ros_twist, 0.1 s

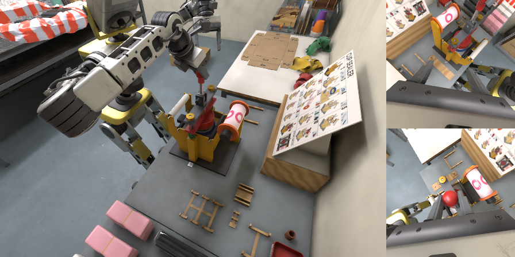R 380 -3 407, 18 50 -85, 94 -35 0, 34. L 312 214 386, 33 -52 -79, -85 -53 0, 79. Base. Camera 624 -506 749, -33 58 -74, 89 45 -5

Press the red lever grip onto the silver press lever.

right_twist: {linear: {x: 0.000, y: 0.000, z: 0.000}, angular: {x: 0.00, y: 0.00, z: 0.00}}
right_gripper: {position: 0.024}
left_twist: {linear: {x: 0.000, y: 0.000, z: 0.000}, angular: {x: 0.00, y: 0.00, z: 0.00}}
left_gripper: {position: 0.079}
cmd_vel: {linear: {x: 0.000, y: 0.000}, angular: {z: 0.00}}
